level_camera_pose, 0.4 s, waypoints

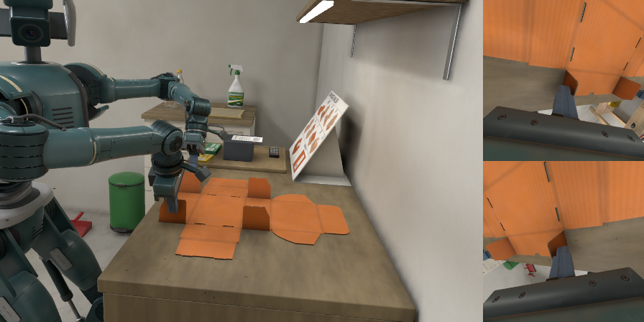R -143 400 946, 3 91 40, -7 41 -91, 0. L -124 401 1189, -3 91 -40, -7 -41 -91, 0. Base. Camera 449, 2 28 96, 100 -5 0
R464600486503591540493541409000 L469600547497591460493459409000 B500500500

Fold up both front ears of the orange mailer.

R465605497502595531492531405000 L468605537498595470493470405000
